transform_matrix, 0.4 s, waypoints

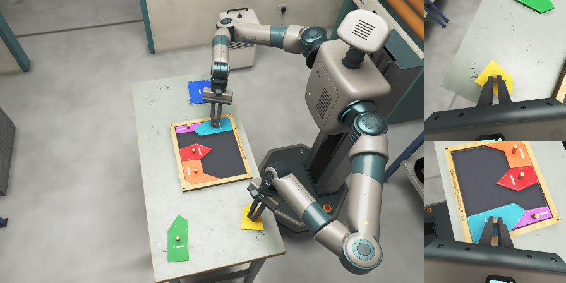R 535 -115 39, 16 36 -92, 91 -41 0, 13. L 491 348 24, 29 17 -94, 53 -85 1, 13. Base. Camera 758 757 1231, -13 -54 -83, -97 22 1
right matrix: 0.379 0.912 0.158 0.535 0.837 -0.410 0.361 -0.115 0.394 -0.004 -0.919 0.039; gripper: 0.013
left matrix: 0.799 0.528 0.286 0.491 0.500 -0.849 0.171 0.348 0.333 0.007 -0.943 0.024; gripper: 0.013
base: 0.000 0.000 0.000

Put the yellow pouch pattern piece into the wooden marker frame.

right matrix: 0.397 0.907 0.140 0.536 0.824 -0.419 0.382 -0.114 0.405 -0.036 -0.914 0.047; gripper: 0.000
left matrix: 0.799 0.528 0.286 0.492 0.500 -0.849 0.169 0.348 0.332 0.008 -0.943 0.024; gripper: 0.000
